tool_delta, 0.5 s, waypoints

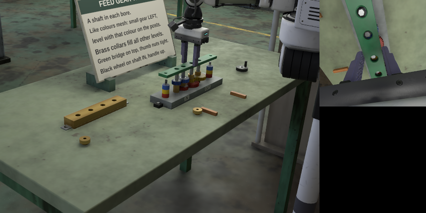R 122 473 1433, 0 100 -1, -77 0 64, 36. Base. Camera 1411, 2 41 91, 100 -4 0

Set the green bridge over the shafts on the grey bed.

R500498517500500500490 B500500500
